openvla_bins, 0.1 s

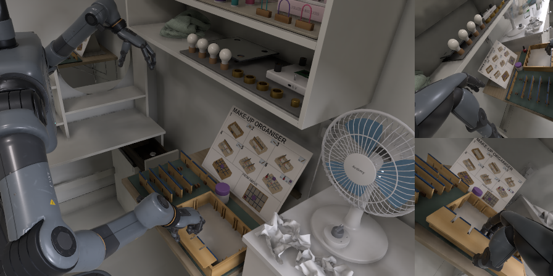R -65 299 1042, 1 81 59, 81 -35 47, 44, tips 17 14 124, 26 74 125, 6 75 124, -14 43 57. L -270 -279 1261, -6 84 53, -100 -5 -4, 96, tips 17 13 122, 29 -106 123, 6 -107 125, -18 -107 121. Base. Camera 1669, 6 -84 -54

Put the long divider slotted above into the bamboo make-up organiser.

128 128 128 128 128 128 111 126 105 133 129 139 131 128 140 132 128 128 128 128 128 128 128 128 128 255 128 128 128 128 128 128 128 128 128 128 128 128 128 128 128
